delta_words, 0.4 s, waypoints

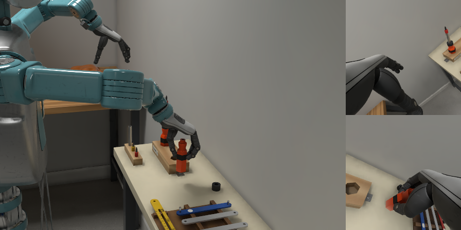R 48 598 1223, 0 100 0, 100 0 -5, 25, tips 15 27 124, 21 66 125, 4 67 125. L -213 413 1617, 0 100 0, -94 0 -33, 96, tips 15 12 123, 21 -106 124, 4 -106 125. Base. Camera 705, 1 36 93, 100 -3 0

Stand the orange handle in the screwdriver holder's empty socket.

R left 15 up 2 away 98 cw 7 close 14t501509498i499493499m501496499 L right 0 tipaway 0 B500500500
